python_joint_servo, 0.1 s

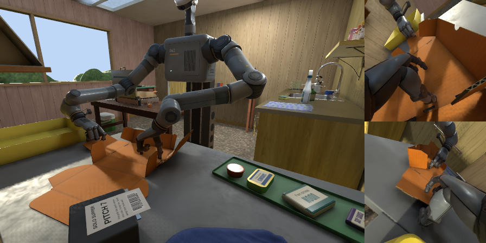R joints 28 32 -15 67 85 -87 -89, 548 -232 15, -1 19 -98, -9 98 19, 27, tips 17 16 108, 27 76 109, 6 44 75, -13 41 67. L joints 33 47 -57 101 71 -47 -31, 503 73 18, 0 -1 -100, -24 97 -1, 51, tips 17 1 123, 28 -90 125, 6 -44 74, -13 -41 65. Torso joints 722. Base. Camera 965 525 339, -82 -51 -27, -53 85 1
right.servo_j([0.482, 0.553, -0.261, 1.162, 1.479, -1.526, -1.559])
right.gripper.move(0.027)
right.move_thumb(0.017, 0.016, 0.108)
right.move_index(0.027, 0.076, 0.109)
right.move_middle(0.006, 0.044, 0.075)
right.move_ring(-0.013, 0.041, 0.067)
left.servo_j([0.569, 0.818, -0.996, 1.765, 1.248, -0.818, -0.533])
left.gripper.move(0.051)
left.move_thumb(0.017, 0.001, 0.123)
left.move_index(0.028, -0.090, 0.125)
left.move_middle(0.006, -0.044, 0.074)
left.move_ring(-0.013, -0.041, 0.065)
torso.move(0.722)
base.move(0.000, 0.000, 0.000)

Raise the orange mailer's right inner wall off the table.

right.servo_j([0.481, 0.534, -0.275, 1.168, 1.464, -1.507, -1.545])
right.move_thumb(0.016, 0.016, 0.108)
right.move_ring(-0.013, 0.040, 0.067)
left.servo_j([0.557, 0.800, -1.009, 1.721, 1.251, -0.795, -0.566])
left.gripper.move(0.049)
left.move_thumb(0.017, -0.002, 0.124)
left.move_index(0.027, -0.091, 0.125)
left.move_middle(0.006, -0.044, 0.073)
torso.move(0.721)
